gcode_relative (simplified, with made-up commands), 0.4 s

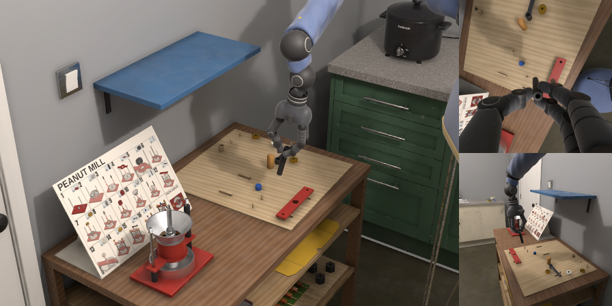R 562 -403 1011, 15 -11 -98, -94 28 -18, 2, tips 0 -14 176, 15 13 178, -15 8 177. Base. Camera 714 1522 2129, 1 -86 -51, -100 0 -1

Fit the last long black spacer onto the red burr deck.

G91 G1 X50.2 Y101.4 Z16.6 A0.3 B4.3 C26.7 S0.0
